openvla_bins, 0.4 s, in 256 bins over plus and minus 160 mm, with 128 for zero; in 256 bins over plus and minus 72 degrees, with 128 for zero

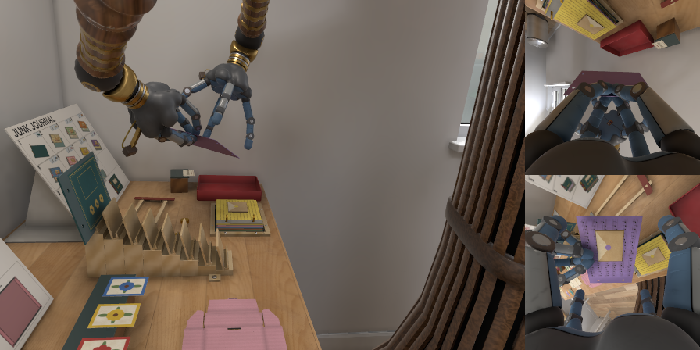R -136 -128 965, -36 92 -16, 90 38 21, 195, tips 0 -108 178, 109 0 179, 0 109 179, -109 0 179. L -183 -103 909, 43 33 84, -84 50 23, 1, tips 0 9 178, 11 0 179, 0 -11 178, -10 -1 179. Base. Camera 434, 6 -95 -30

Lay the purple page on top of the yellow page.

127 130 127 128 128 128 255 128 128 128 128 128 128 128 128 128 128 128 128 128 128 128 128 128 128 0 128 128 128 128 128 128 128 128 128 128 128 128 128 128 128
